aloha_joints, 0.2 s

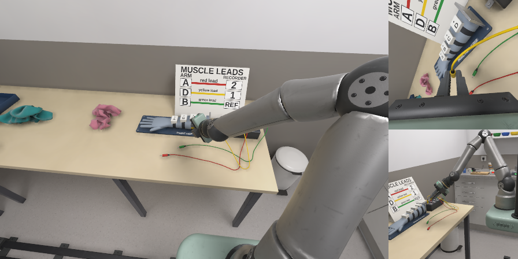R joints 32 27 58 132 24 -18 29, 525 208 178, 64 42 -65, -39 -56 -74, 11. Torso joints 506. Base. Head 6 47. Camera 12 158 717, 68 7 -73, 10 -99 0
[0.550, 0.471, 1.006, 2.309, 0.418, -0.313, 0.504, 0.10, 0.506, 0.000, 0.000, 0.000, 0.102, 0.821]

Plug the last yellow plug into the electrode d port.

[0.360, 0.399, 0.802, 2.254, 0.504, -0.297, 0.368, 0.00, 0.506, 0.000, 0.000, 0.000, 0.101, 0.821]
